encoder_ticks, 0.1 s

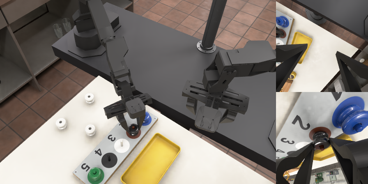R joints 57 23 95 0 32 0, 356 -23 43, 27 41 -87, -84 55 0, 33. L joints 53 4 86 -1 92 63, 285 172 198, -2 4 -100, -17 98 4, 66. Camera 682 208 768, -51 -33 -80, -55 84 0
2692,2310,3134,2047,2413,2046,33,2654,2098,3028,2042,3096,2764,66

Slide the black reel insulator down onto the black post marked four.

2691,2302,3116,2049,2442,2040,23,2654,2098,3028,2042,3096,2764,66
